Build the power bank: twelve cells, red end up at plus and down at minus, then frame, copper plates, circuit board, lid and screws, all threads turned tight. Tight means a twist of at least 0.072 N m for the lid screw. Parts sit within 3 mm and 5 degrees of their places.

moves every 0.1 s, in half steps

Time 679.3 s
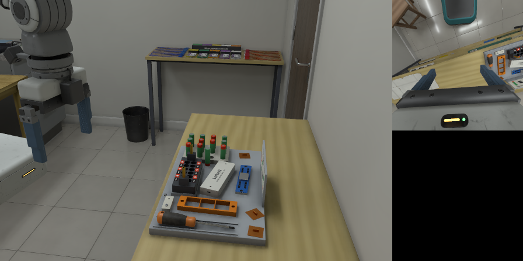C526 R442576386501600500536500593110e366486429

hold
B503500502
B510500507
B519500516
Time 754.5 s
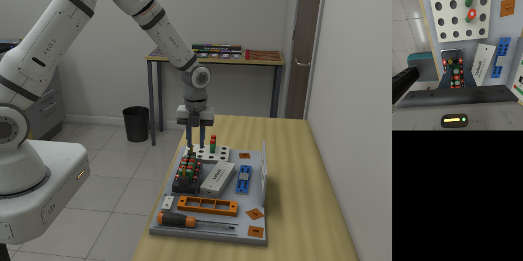C526 R501632497500600500599500486028e445508464

R546496593
R547504595
R545508590
R537522575
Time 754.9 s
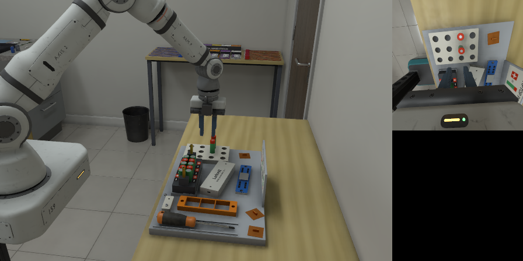C526 R511632516500600500599500486028e450518474

R526534555
R514536530
R505526510
R500514500
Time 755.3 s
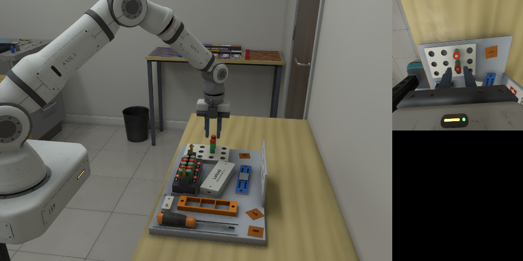C526 R515639524500600500599500486028e454526479

hold
hold
hold
hold
R500506500
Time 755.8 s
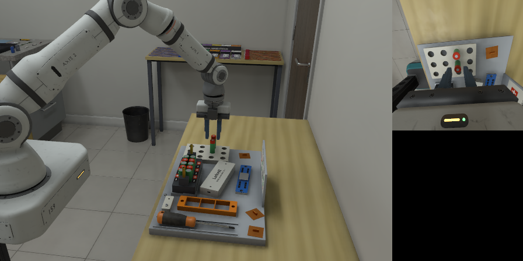C526 R515639523500600500599500486028e454526479

R501512498
R499514497
R499512497
hold
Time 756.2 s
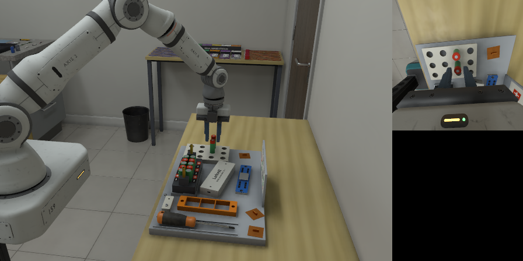C526 R515642523500600500599500486028e455527480

R500502500
R500498500500500500485
hold
hold
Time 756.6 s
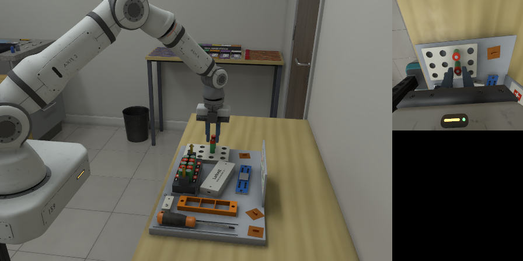C526 R515642523500600500599500486018e455527480

R500500500
R500498500
R500482500
R499462497
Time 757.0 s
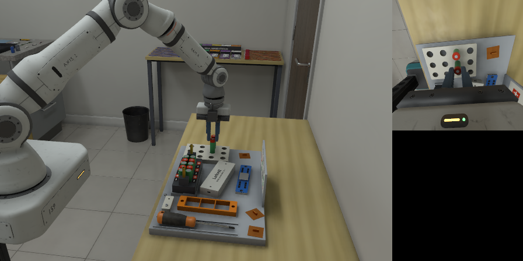C526 R515640523500600500599500486017e455527479

R487438483
R473422466
R460414449
R453418438
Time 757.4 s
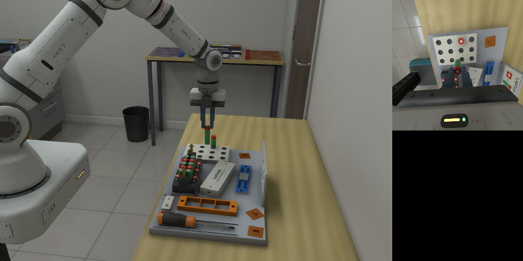C526 R508624515500600501599500486017e447514473

R448420433
R447424430
R445438430
R448464433
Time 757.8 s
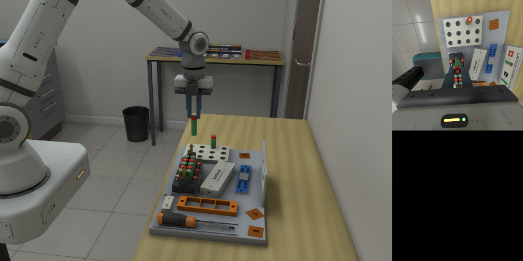C526 R497610501500600501599500486017e434500461

R464524455
R483580480
R497602497
R500590500
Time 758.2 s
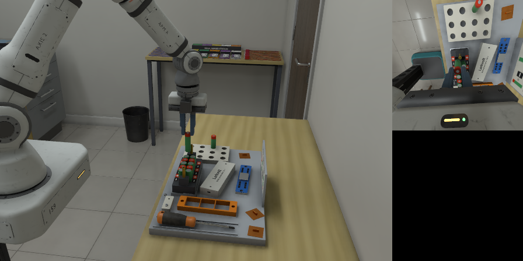C526 R494625497500600500599500486017e436501461

R498560499
R500536500
R500516500
hold
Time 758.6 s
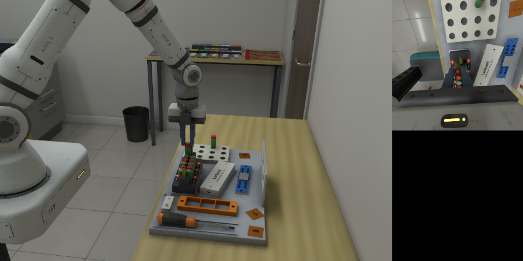C526 R493632497500600500599500486017e441505464

hold
hold
R500500500
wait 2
R500504500
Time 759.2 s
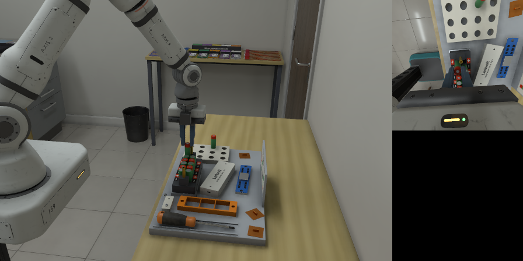C526 R493632497500600500599500486017e441505464

R498510499
R498514499
R498518499
R500526500
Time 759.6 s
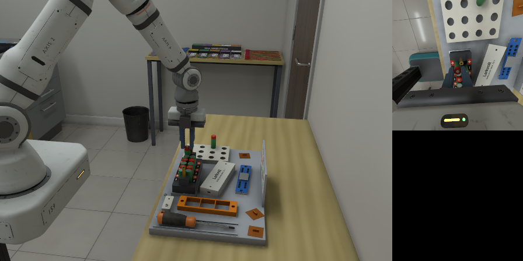C526 R493636496500600500599500486017e442506464

R500532500
R500526500
R498518499500500500510
hold
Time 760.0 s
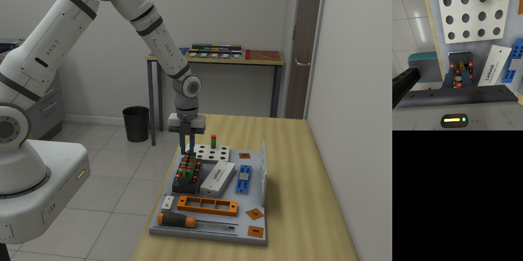C526 R493641496500600500599500486017e445509466

hold
hold
hold
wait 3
R501486498
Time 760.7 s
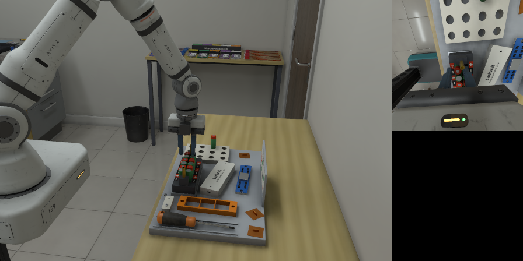C526 R493641496500600500599500486027e445509466

R500468500
R502442501
R504422508
R517420526
